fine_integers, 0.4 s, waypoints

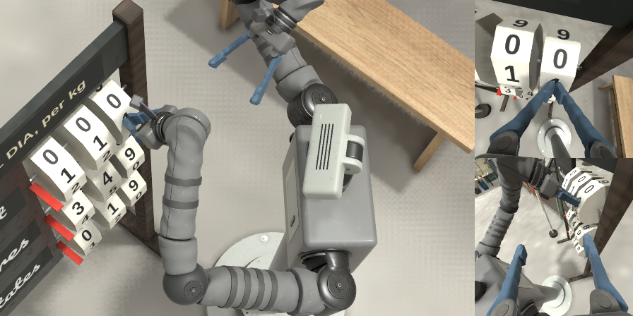R 261 -205 1428, 60 60 -53, 66 -75 -10, 124. L 501 -129 1366, 51 -44 -74, -65 -76 0, 0. Camera 416 667 3048, -9 -38 -92, -100 3 8
26112,-20479,142820,-22924,-7970,-12174,12400,50083,-12886,136606,25487,-9402,9796,0

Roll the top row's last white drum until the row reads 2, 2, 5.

26226,-20563,142791,-22911,-7965,-12164,12400,47993,-11164,134878,25502,-9390,9811,0
